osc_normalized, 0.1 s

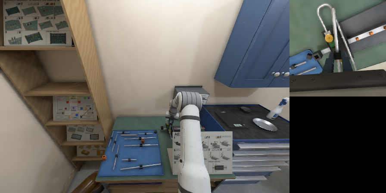R 677 -113 925, 0 1 -100, -31 -95 -1, 17. Base. Camera 14 148 1619, 86 -2 -51, -2 -100 0

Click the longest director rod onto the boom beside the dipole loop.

[-0.005, -0.095, -0.038, 0.010, -0.001, 0.114, 1.00, 0.000, 0.000, 0.000]
